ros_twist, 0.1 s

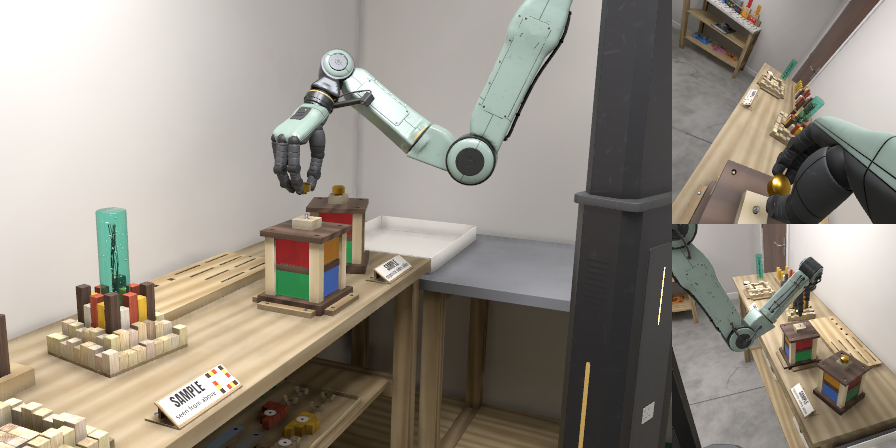R 414 359 233, 0 1 -100, -12 99 1, 24, tips 19 28 149, 31 71 150, 8 71 150, -14 52 67. Base. Camera -707 1273 467, 73 -65 -21, -67 -74 1

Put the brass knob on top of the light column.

twist: {linear: {x: 0.013, y: -0.030, z: -0.110}, angular: {x: 0.03, y: -0.02, z: 0.36}}
gripper: {position: 0.009}
thumb: {thumb_x: 0.000, thumb_y: 0.000, thumb_z: 0.000}
index: {index_x: 0.000, index_y: 0.000, index_z: 0.000}
middle: {middle_x: 0.000, middle_y: 0.000, middle_z: 0.000}
ring: {ring_x: 0.000, ring_y: 0.000, ring_z: 0.000}
cmd_vel: {linear: {x: 0.000, y: 0.000}, angular: {z: 0.00}}
